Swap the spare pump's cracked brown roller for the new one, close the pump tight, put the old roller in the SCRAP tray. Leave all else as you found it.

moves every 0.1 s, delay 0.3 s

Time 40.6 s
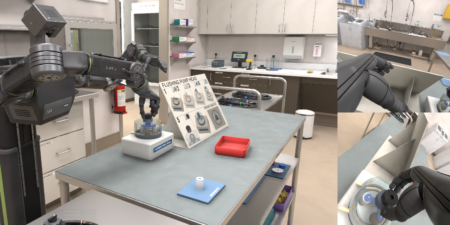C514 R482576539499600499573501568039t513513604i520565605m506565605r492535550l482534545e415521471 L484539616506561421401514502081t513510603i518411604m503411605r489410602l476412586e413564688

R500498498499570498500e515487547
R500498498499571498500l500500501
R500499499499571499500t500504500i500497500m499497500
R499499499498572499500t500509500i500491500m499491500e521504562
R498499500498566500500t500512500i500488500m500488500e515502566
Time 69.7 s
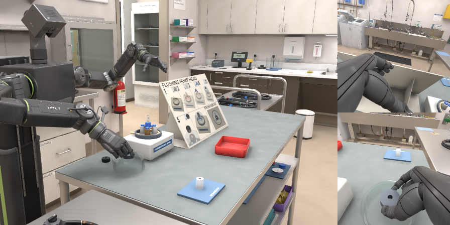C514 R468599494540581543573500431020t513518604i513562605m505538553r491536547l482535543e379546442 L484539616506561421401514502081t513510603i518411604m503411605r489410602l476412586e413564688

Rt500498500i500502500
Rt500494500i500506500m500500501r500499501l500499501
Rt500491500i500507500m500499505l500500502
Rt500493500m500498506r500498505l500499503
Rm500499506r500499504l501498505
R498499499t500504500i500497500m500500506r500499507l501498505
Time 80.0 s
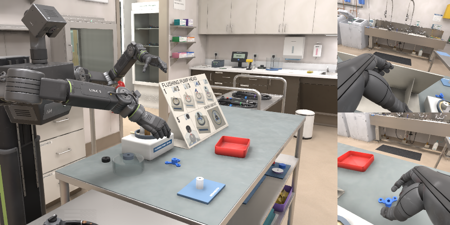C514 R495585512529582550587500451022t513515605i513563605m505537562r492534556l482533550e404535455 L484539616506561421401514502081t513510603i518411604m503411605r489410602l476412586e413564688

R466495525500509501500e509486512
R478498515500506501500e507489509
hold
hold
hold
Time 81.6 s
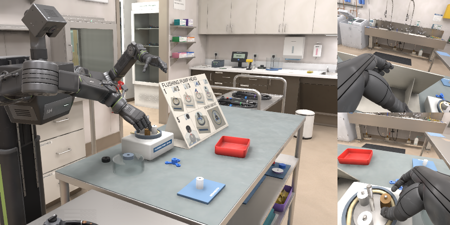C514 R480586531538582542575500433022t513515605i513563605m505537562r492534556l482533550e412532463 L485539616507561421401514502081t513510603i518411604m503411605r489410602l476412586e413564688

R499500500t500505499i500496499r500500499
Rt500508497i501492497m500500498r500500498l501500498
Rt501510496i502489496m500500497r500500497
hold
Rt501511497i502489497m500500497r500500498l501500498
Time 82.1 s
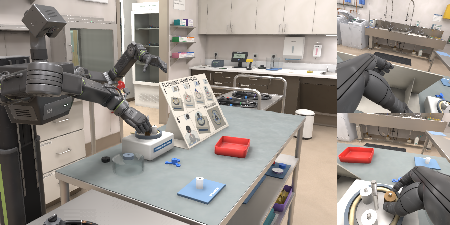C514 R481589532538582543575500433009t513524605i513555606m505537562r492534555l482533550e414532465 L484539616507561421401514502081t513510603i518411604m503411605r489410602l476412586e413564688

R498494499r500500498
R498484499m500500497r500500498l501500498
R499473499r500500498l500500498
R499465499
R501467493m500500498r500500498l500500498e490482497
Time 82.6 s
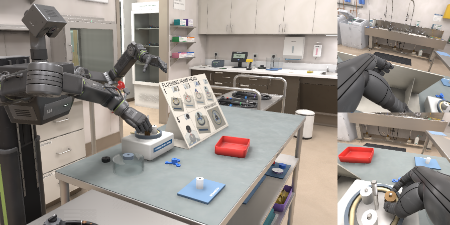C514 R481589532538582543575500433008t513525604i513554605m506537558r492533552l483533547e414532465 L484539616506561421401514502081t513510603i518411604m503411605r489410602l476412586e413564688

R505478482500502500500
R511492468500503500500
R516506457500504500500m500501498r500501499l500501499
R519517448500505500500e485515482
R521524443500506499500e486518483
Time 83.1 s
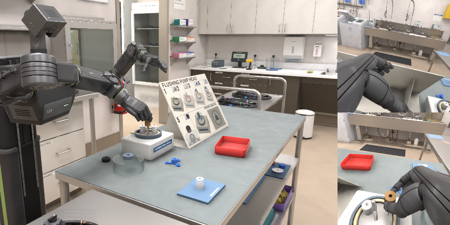C514 R482577529538582542574500433008t513525604i513554605m506537555r492533549l482533544e409526462 L484539616506561421401514502081t513510603i518411604m503411605r489410602l476412586e413564688

R521528441500506499500e488518486
R521531440500507499500t502510497r500501499l500501499e490518488
R520534444500507500500e494520491
R518538450500506500500e499521495
R513540462499505500500
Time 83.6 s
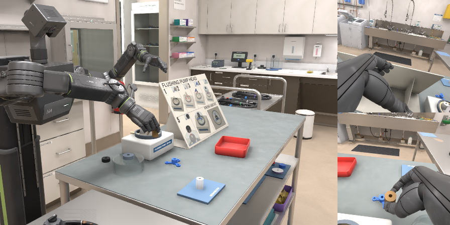C514 R491584509541582540569501428008t513525604i513554605m506538553r492534548l482534544e404532456 L484539616506561421401514502081t513510603i518411604m503411605r489410602l476412586e413564688

R507539476499504499500r499501499
R503530488499503499500
R500518496
hold
R499501500500501500500
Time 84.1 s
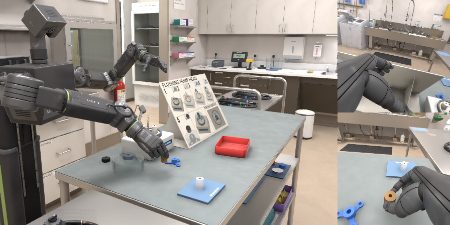C514 R498600490544582537563501423008t513525604i513554605m506538553r492535547l482535543e403540454 L484539616507561421401514502081t513510603i518411604m503411605r489410602l476412586e413564688

hold
R499499500
hold
R499503500
R499506500
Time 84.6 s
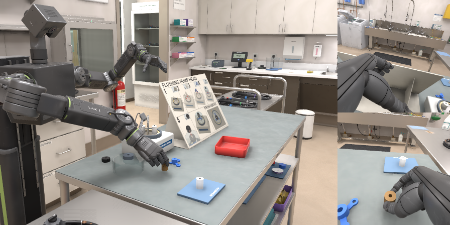C514 R499604489545582535562500421008t513525604i513554605m506538553r491536547l482535543e404543454 L484539616506561421401514502081t513510603i518411604m503411605r489410602l476412586e413564688

R499507499
R499507499t501508498i501492498
R499505499t500503499i500497499
R499503500t500499500i500501500
Rt500499500i500501500
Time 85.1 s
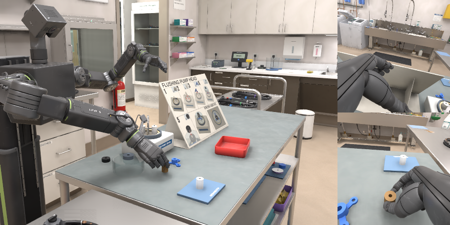C514 R499606489545582535562500421008t513525604i513554605m506538553r491536547l482535543e404544454 L484539616506561421401514502081t513510603i518411604m503411605r489410602l476412586e413564688

Rt500498500i500502500
Rt500498500i500502500
Rt500494500i500506500m500500501r500499501l500500501
Rt500492500i500506500m500499504r500498503l501498502
Ri500505500m500498506r500499505l500499504
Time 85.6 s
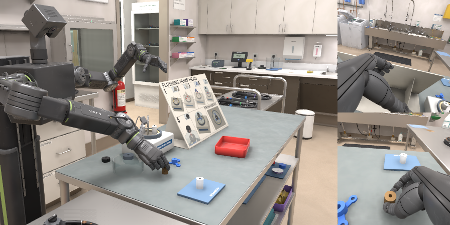C514 R499607489545582535562500421012t513523604i513557605m506538553r491536547l482535543e405545454 L484539616506561421401514502081t513510603i518411604m503411605r489410602l476412586e413564688

Rm500499506
R496495498t500499500m500500505r500500502l500500502
R492488495r500500502l500500503
R490481490m500500502e490489494
R491477486500502500500r500500502e486487492
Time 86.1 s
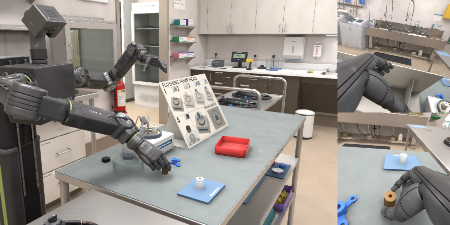C514 R499607489545582535562500421022t513515604i513563605m506536559r491534552l481534546e405545454 L484539616506561421401514502081t513510603i518411604m503411605r489410602l476412586e413564688

R497478480500504500500r500500502e492488496
R508482474500507500500l501500501e498490500
R521486466500509500500
R531489459500511500500r500500501
R536491456500512499500
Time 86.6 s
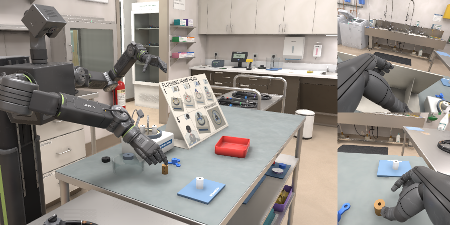C514 R497599483546582534559500420022t513515604i513563605m506536562r491534554l481533549e400541451 L484539616507561421401514502081t513510603i518411604m503411605r489410602l476412586e413564688

R537493455500513499500
R535494460500512499500e527505520
R530495466500511499500e526503521
R522496476499508499500e521502518
R512498486e512504511
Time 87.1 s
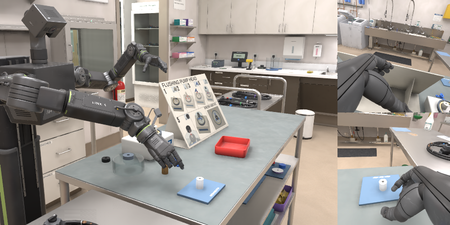C514 R511596466551582527546501411022t513515604i513563605m506536562r491534555l482533550e405541455 L484539616507561421401514502081t513510603i518411604m503411605r489410602l476412586e413564688

hold
hold
hold
hold
hold
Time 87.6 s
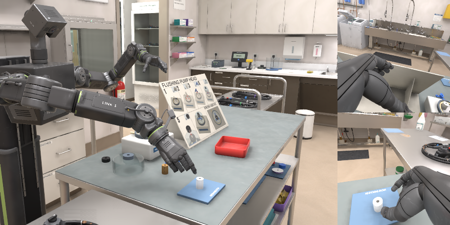C514 R519595457553582522538500408022t513515604i513563605m506536562r491534555l482533550e412542461 L484539616507561421401514502081t513510603i518411604m503411605r489410602l476412586e413564688

hold
hold
R499500500
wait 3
R504507502
R510515503
R514521504501500501500
R514522504
R511519504
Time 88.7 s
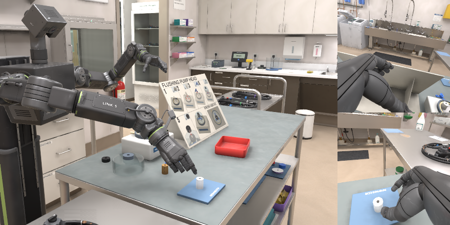C514 R519595458553582522538500407022t513515604i513563605m506536562r491534555l482533550e413542462 L484539616507561421401514502081t513510603i518411604m503411605r489410602l476412586e413564688

R508514503t500502500i500498500
R504509502t500508500i500492500
R502504501t500511500i500489500
Rt500511500i500489500
Rt500501500i500498500
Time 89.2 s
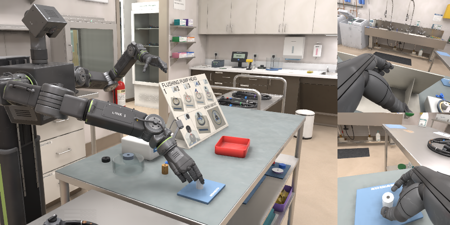C514 R525604460552582523538501408022t513516604i513563605m506536562r491534555l482533550e419549468 L485539616507561421401514502081t513510603i518411604m503411605r489410602l476412586e413564688

Rt500504499i501494498m500500499r500500499l500500499
Rt501508497i502490496m500500497r500500497l500500498
Rt501510497
Rt501512497i501490497m500500497l501500498
Rm500500497r500500498l501500498
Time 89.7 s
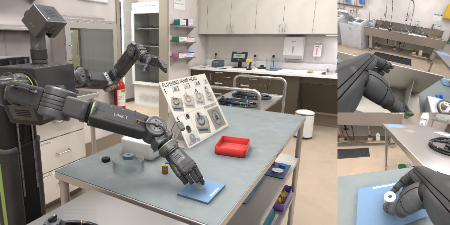C514 R526605460553582522538501408009t513523604i513554605m506536561r491534555l482533549e420550469 L484539616506561421401514502081t513510603i518411604m503411605r489410602l476412586e413564688

R498499499r500500498
Rt501510497i501489497m500500497r500500498l500500498
R498498499
Rm500500498r500500498l500500498
R498499500
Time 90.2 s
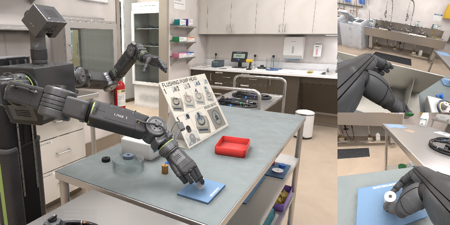C514 R526605460553582522538501408008t513525604i513554605m506537557r491534551l482533546e420550469 L484539616507561421401514502081t513510603i518411604m503411605r489410602l476412586e413564688

Rm500501498r500501498l500501498
hold
hold
R497490501
R496482503500499500500r500501499l500501499
R491476511500498500500e492482492
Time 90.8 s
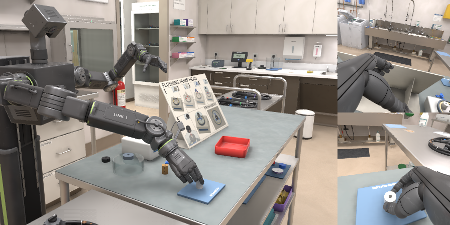C514 R526605460553582522538501408008t513525604i513554605m506537553r492535548l482534543e420550469 L484539616506561421401514502081t513510603i518411604m503411605r489410602l476412586e413564688

R486476520500496500500e489479489
R479476532500494500500e484478485
R474476541500492500500e483477485
R469476548500491500500
R467477552500490500500
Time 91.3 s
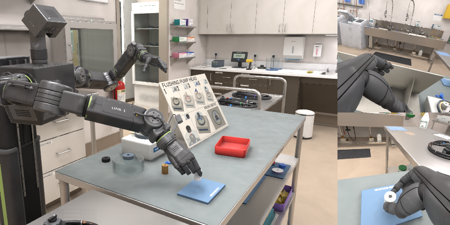C514 R524599463552582523540500408009t513525604i513554605m506538553r492536547l482535542e417545466 L484539616506561421401514502081t513510603i518411604m503411605r489410602l476412586e413564688

R465478554500489500500
R465479555501489500500
R465480555501490501500e491485496
R465480556501490501500e495484500
R465481556500490501500e498483503
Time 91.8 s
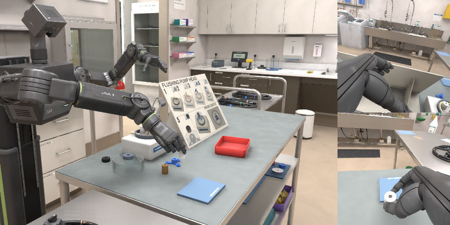C514 R511589483550582529551499414009t513525604i513554605m506538553r492536547l482535542e410536460 L484539616506561421401514502081t513510603i518411604m503411605r489410602l476412586e413564688

R465482557500489500500e500485505
R465483556500489500500e502486507
R466485555501490500500e505487509
R468488552501491501500
R470492547500491501500
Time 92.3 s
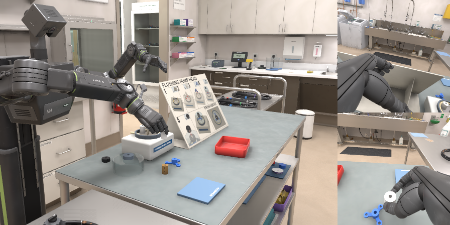C514 R497581507545582536563499422008t513525604i513554605m506538553r492536547l482535542e407529459 L484539616506561421401514502081t513510603i518411604m503411605r489410602l476412586e413564688

R476500537500493501500
R482505527500494500500
R489507515
R494504507
hold
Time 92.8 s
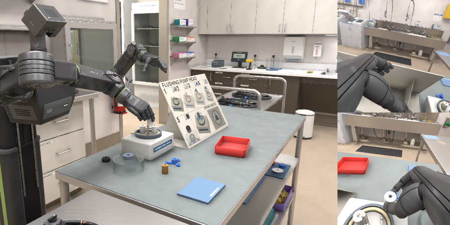C514 R484576528540582541572500431008t513525604i513554605m506538553r492536547l482535542e410525463 L484539616506561421401514502081t513510603i518411604m503411605r489410602l476412586e413564688

hold
hold
R499501499
R499502499501500500500
R499504499
R499505499
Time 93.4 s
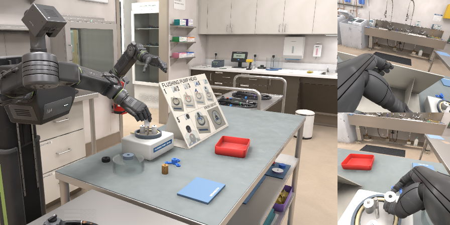C514 R481578532539582542574500433008t513525604i513554605m506538553r492536547l482535542e412526464 L484539616506561421401514502081t513510603i518411604m503411605r489410602l476412586e413564688

R499505499
R499505499
hold
R499502500t500510497i502489497
hold
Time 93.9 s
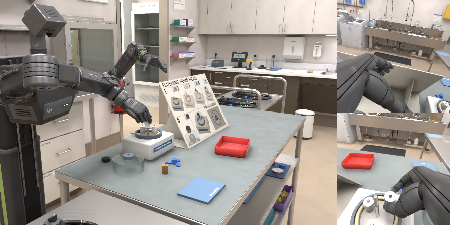C514 R481580532538582543574500433008t513525604i513554605m506538553r492536547l482535542e412527464 L484539616506561421401514502081t513510603i518411604m503411605r489410602l476412586e413564688

hold
hold
R498508499e502501502
R498515499
R498520499
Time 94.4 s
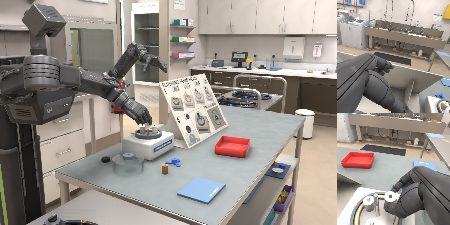C514 R481581532538582543574500433008t512525604i513554605m506538553r492536547l482535542e412528464 L484539616506561421401514502081t513510603i518411604m503411605r489410602l476412586e413564688

R499518499t501508498i501492498
R499513499t500502499i500497499
Rt500499500i500501500
R498502499t500498500i500501500
Rt500498500i500502500
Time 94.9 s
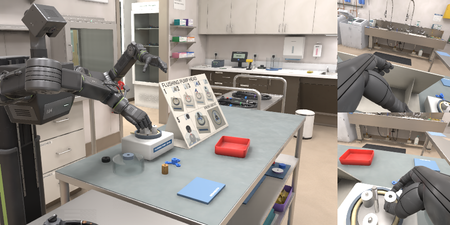C514 R481587532538582543574500433008t512525604i513554605m506538553r492536547l482535542e413530465 L484539616506561421401514502081t513510603i518411604m503411605r489410602l476412586e413564688

Rt500498500i500502500
Rt500494500i500506500m500500501r500500501l500499501
Rt501493501i500507500m500499505r500499504l501498502
Rm500500505r500499503l500499503
Rm499500505r500499505l501499505
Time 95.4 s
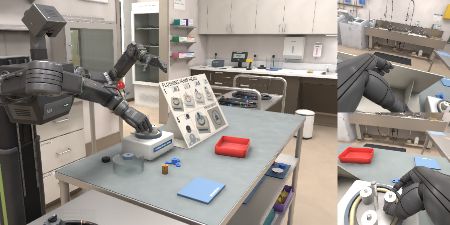C514 R481589532538582543574500433012t512522604i513557605m506538553r492536547l482535542e414532465 L484539616506561421401514502081t513510603i518411604m503411605r489410602l476412586e413564688

R498497499t500499500m499500505r500499504
R495491495r500499504l500500503
R492483490r500500502
R491478485500498500500i500499500r500500502l500500501
R494478481500496500500r500500501e478488485
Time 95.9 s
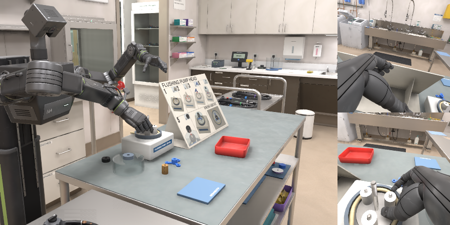C514 R481589532538582543574500433022t512515605i513564605m505537560r492534553l482533547e414531465 L484539616506561421401514502081t513510603i518411604m503411605r489410602l476412586e413564688

R506484475500493500500m500500501
R519493470500490500500l500500501
R533502465500487500500
R540510462500485500500e494510492
R541517462500485499500e500509497
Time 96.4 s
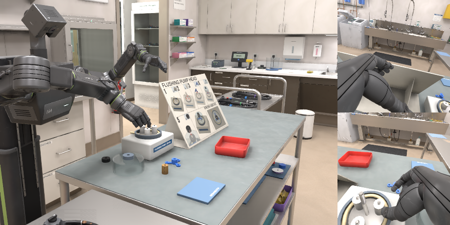C514 R480581526537582544577500436022t512515604i513563605m505537562r492534555l482533549e406528459 L484539616507561421401514502081t513510603i518411604m503411605r489410602l476412586e413564688

R539523464500485499500
R535530468500485499500
R531534471500486499500
R525534476500488498500
R518529482500491498500
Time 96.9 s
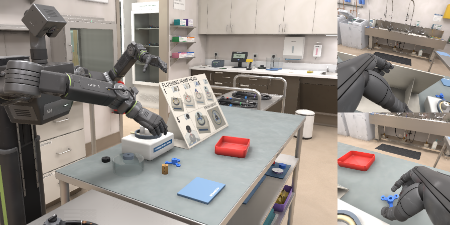C514 R495586512526582551589501454022t512515604i513563605m505537562r492534555l482533550e404531456 L484539616507561421401514502081t513510603i518411604m503411605r489410602l476412586e413564688

R510518489500494499500
hold
R500502498
hold
hold
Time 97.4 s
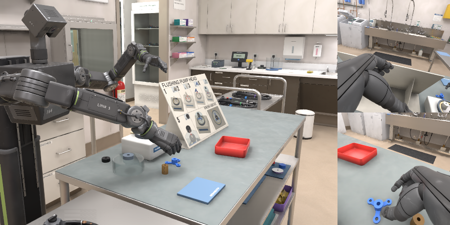C514 R505599503517582555595500470022t512515604i513563605m505537562r492534555l482533550e409538459 L485539616507561421401514502081t513510603i518411604m503411605r489410602l476412586e413564688

hold
hold
hold
R499500501
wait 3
R499507505
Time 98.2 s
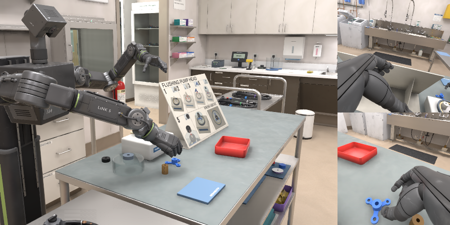C514 R506599502517582555596500470022t512515604i513563605m505537562r492534555l482533550e410539459 L484539616506561421401514502081t513510603i518411604m503411605r489410602l476412586e413564688

R500515510
R502521514e510516507
R503522515501500499500e510519507
R502519513e509515507
R501515510t500503500i499497500e509512507
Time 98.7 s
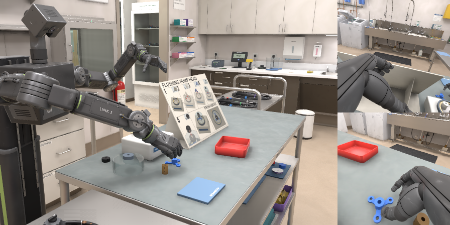C514 R506602504517582555596500470022t512515604i513563605m505537562r492534555l482533550e411539460 L484539616507561421401514502081t513510603i518411604m503411605r489410602l476412586e413564688

R500509506500501500500t500508500i500492500
R500505503t500512500i500488500
Rt500509500
Rt501505499i501494499m500500499r500500499
Rt501508497i502492497m500500497r500500498l501500498
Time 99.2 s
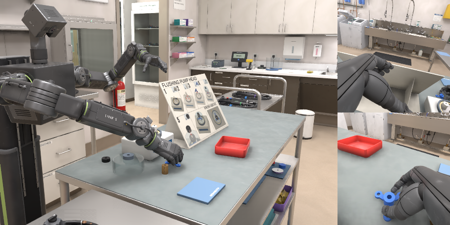C514 R507609509517581556595500470015t512520605i513559606m505537562r492534555l482533550e414545462 L484539616506561421401514502081t513510603i518411604m503411605r489410602l476412586e413564688

Rt501511496i502489495r500500497
Rt500509497i501491497m500500497
Rt500505499i500495499m500500497r500500498l500500498
R498494500t500503499i500497499r500500498l500500498
R498484500500501500500i500496499m500500497r500500498
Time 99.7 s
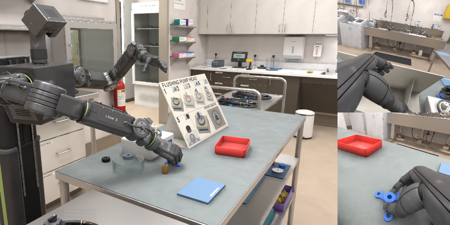C514 R508610509518581555595500470008t513524604i514554605m505537560r492534553l482533548e414546463 L484539616506561421401514502081t513510603i518411604m503411605r489410602l476412586e413564688

R497471502500504500500r500501498l500500498
R494458504500508500500l500501499
R491448507500512499500
R489441510500514499500t500506499i501495499e490472496
R486441513500514500500t500507499i501494499r499501499l500500499e493470500
